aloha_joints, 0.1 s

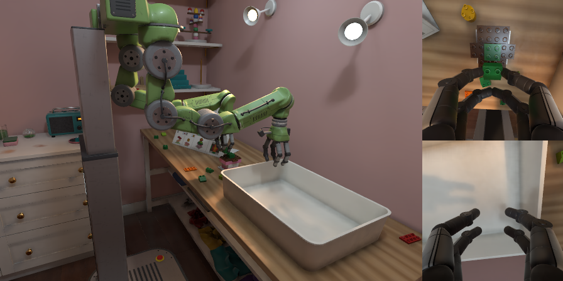R joints 10 -3 66 49 121 147 29, 529 -278 170, 0 0 -100, 14 99 0, 41, tips 18 -28 147, 18 29 147, -18 28 146, -18 -28 146. L joints -23 -18 80 40 134 128 -111, 471 35 124, 0 1 -100, 2 -100 -1, 25, tips 18 20 146, 18 -21 146, -18 -5 141, -18 5 141. Torso joints 728. Base. Camera -176 -1011 562, 46 84 -31, 88 -47 3
[-0.399, -0.309, 1.391, 0.703, 2.338, 2.231, -1.945, 0.20, 0.018, 0.020, 0.146, 0.018, -0.021, 0.146, -0.018, -0.005, 0.141, -0.018, 0.005, 0.141, 0.175, -0.054, 1.148, 0.863, 2.109, 2.557, 0.503, 0.33, 0.018, -0.028, 0.147, 0.018, 0.029, 0.147, -0.018, 0.028, 0.146, -0.018, -0.028, 0.146, 0.728, 0.000, 0.000, 0.000]

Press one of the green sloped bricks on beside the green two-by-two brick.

[-0.396, -0.309, 1.390, 0.704, 2.339, 2.229, -1.946, 0.08, 0.018, -0.008, 0.133, 0.018, 0.019, 0.125, -0.018, 0.016, 0.128, -0.018, -0.017, 0.128, 0.173, -0.055, 1.147, 0.865, 2.109, 2.558, 0.505, 0.33, 0.018, -0.028, 0.147, 0.018, 0.029, 0.147, -0.018, 0.028, 0.146, -0.018, -0.028, 0.146, 0.728, 0.000, 0.000, 0.000]
